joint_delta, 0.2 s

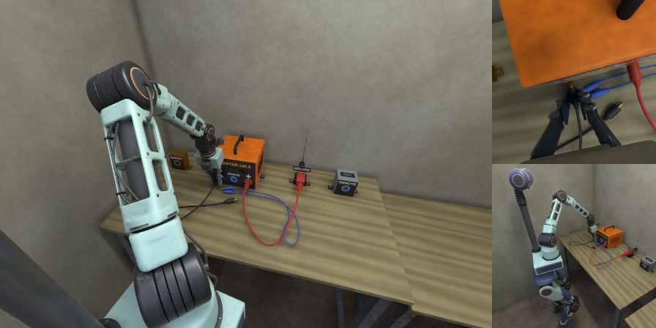R joints -50 41 -34 104 33 32 -9, 541 215 57, 23 3 -97, 13 -99 0, 20. Torso joints 347. Base. Camera -96 -191 700, 74 31 -60, 38 -93 -1

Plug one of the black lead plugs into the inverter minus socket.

R505509501485500503502480 B500500500
